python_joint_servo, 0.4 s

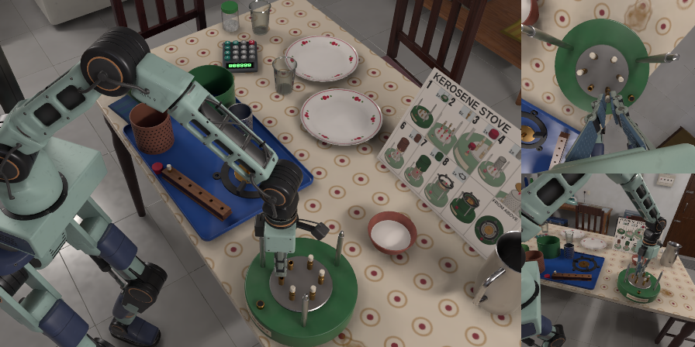R joints -18 44 -14 87 13 50 -18, 586 82 904, 1 0 -100, 31 -95 0, 11. Torso joints 370. Base. Camera 803 -515 1958, -26 60 -76, 93 38 -2
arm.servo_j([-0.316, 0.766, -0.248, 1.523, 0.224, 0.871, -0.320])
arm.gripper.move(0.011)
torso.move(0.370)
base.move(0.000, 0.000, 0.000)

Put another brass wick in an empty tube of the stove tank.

arm.servo_j([-0.333, 0.790, -0.270, 1.523, 0.253, 0.855, -0.338])
arm.gripper.move(0.006)
